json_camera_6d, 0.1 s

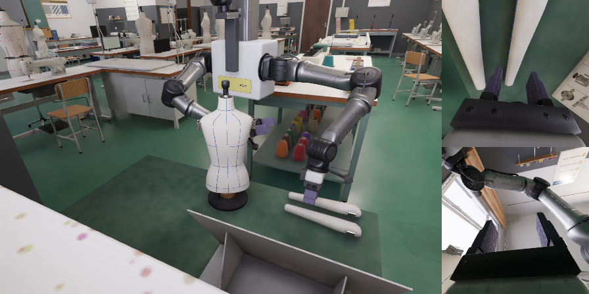R 197 -90 1036, 84 -10 -54, 46 -42 78, 72. L 314 176 871, -11 96 26, -49 17 -86, 46. Base. Camera 647, -3 -89 -46
{"right": {"position": [0.197, -0.090, 1.036], "rotation": [0.303, 0.903, 0.305, 0.458, -0.419, 0.784], "gripper": 0.072}, "left": {"position": [0.314, 0.176, 0.871], "rotation": [0.867, 0.223, -0.446, -0.486, 0.173, -0.857], "gripper": 0.046}, "base": [0.000, 0.000, 0.000]}

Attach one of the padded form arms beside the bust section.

{"right": {"position": [0.197, -0.090, 1.036], "rotation": [0.303, 0.903, 0.306, 0.457, -0.419, 0.784], "gripper": 0.072}, "left": {"position": [0.313, 0.183, 0.872], "rotation": [0.865, 0.224, -0.449, -0.488, 0.173, -0.855], "gripper": 0.046}, "base": [0.000, 0.000, 0.000]}
